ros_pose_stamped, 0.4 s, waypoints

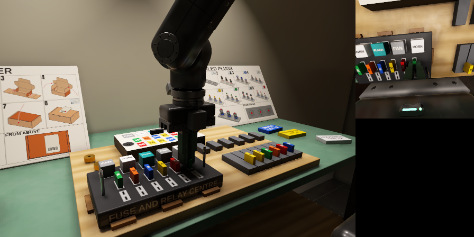R 428 179 71, 1 0 -100, -3 -100 0, 8. Camera 71 415 270, 83 -50 -25, -51 -86 0
pose: {position: {x: 0.4275, y: 0.1794, z: 0.0711}, orientation: {x: -1.000, y: 0.014, z: -0.003, w: 0.000}}
gripper: {position: 0.0077}

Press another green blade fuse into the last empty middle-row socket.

pose: {position: {x: 0.4277, y: 0.1794, z: 0.0680}, orientation: {x: -1.000, y: 0.017, z: 0.000, w: -0.002}}
gripper: {position: 0.0000}
